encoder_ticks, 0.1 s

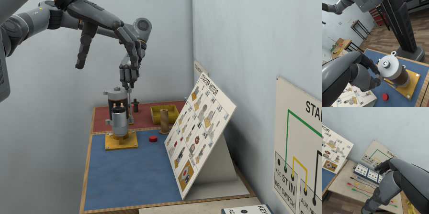R joints 56 79 -16 111 -102 96 -141, 502 -219 1285, 0 0 -100, 100 0 0, 96, tips 17 -13 122, 29 106 123, 6 107 125, -18 107 121. L joints 49 96 -69 78 -42 89 57, 446 433 1062, 2 -1 -100, 32 95 0, 0, tips 15 -37 123, 25 -59 124, 6 -44 71, -13 -40 63. Torso joints 737. Base. Camera 675 -1080 1461, -7 95 -31, 100 6 -5
2688,2951,1861,3311,892,3140,447,96,17,-13,122,29,106,123,6,107,125,-18,107,121,2606,3145,1266,2931,1573,3063,2695,0,15,-37,123,25,-59,124,6,-44,71,-13,-40,63,737,0,0,2048

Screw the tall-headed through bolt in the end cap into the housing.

2688,2952,1862,3309,894,3140,445,96,17,-13,122,29,106,124,6,107,125,-18,107,121,2699,3066,1231,2879,1440,3218,2502,0,19,-53,117,24,-45,118,6,-44,69,-13,-40,61,735,0,0,2048
